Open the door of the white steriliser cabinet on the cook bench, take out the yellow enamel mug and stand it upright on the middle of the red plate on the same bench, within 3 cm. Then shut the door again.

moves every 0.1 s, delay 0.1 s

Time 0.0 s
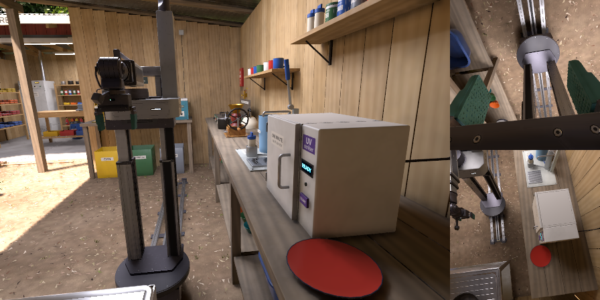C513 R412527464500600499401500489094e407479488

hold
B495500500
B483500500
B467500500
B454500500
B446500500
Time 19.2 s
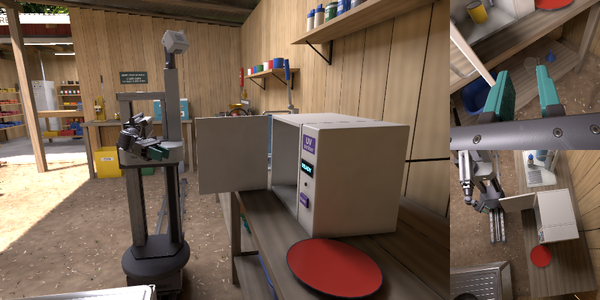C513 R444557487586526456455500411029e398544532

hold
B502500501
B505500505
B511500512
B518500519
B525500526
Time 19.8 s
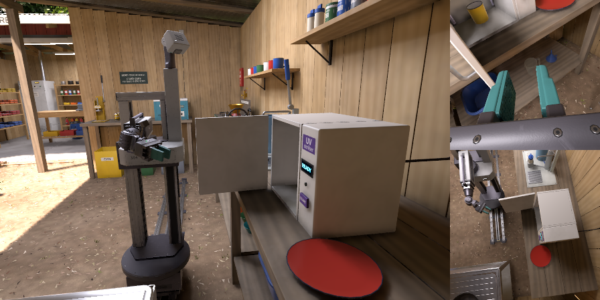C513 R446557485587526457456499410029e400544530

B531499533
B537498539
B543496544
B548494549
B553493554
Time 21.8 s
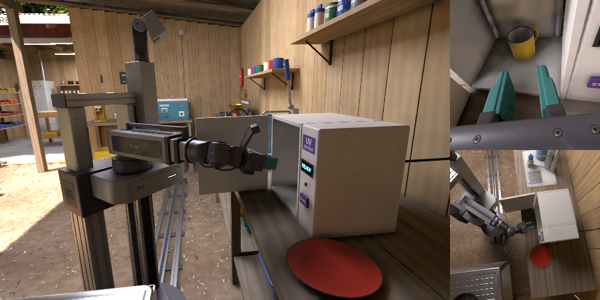C513 R542557454590526536537500407029e477544450

B525469541
B520472535
B516477529
B512482523
B507490516
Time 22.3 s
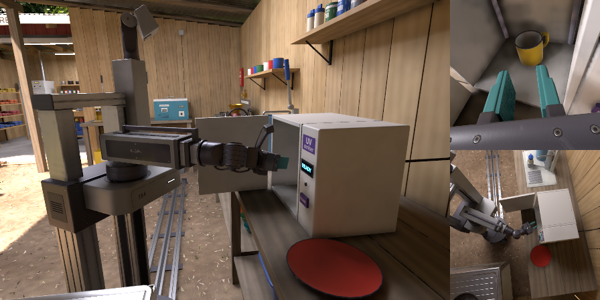C513 R549557455583526549551500414029e486544442

B503496510
hold
hold
hold
hold
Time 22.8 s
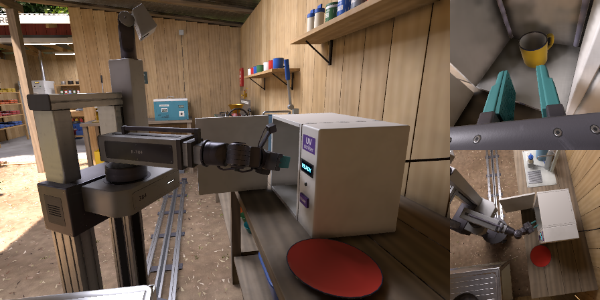C513 R550557457582526552553500415029e488544441

hold
R498507501498499504500
R496514503496499507500
R494519505493498510500
R492523506492498512500
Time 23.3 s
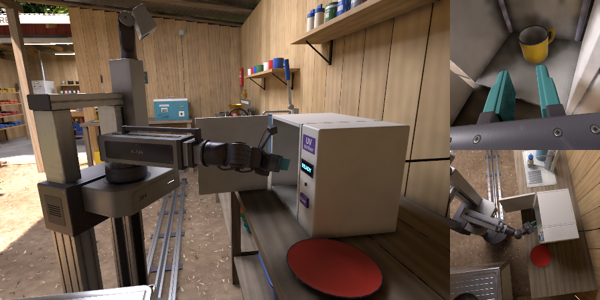C513 R550559458580531551554500416029e488544442

R492525506491497514500
R491525505490497514500
R492523505490497513500
R492521505491498512500
R494516504493498510500
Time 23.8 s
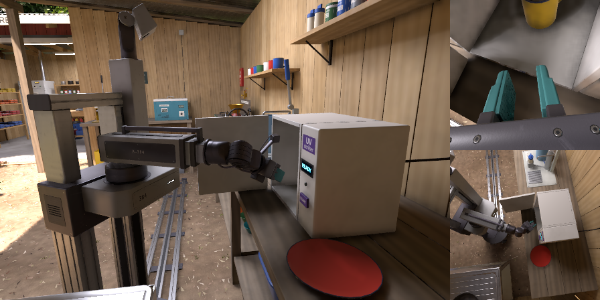C513 R546571461568556548558500419029e489544445

R495512502495499507500
R497507501497499504500
hold
hold
hold
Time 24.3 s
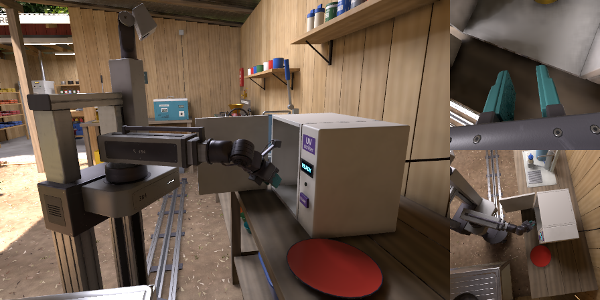C513 R543577462560566545560500420029e491544448

hold
hold
R499500501
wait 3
R509500506500503500500
R520499513500506500500
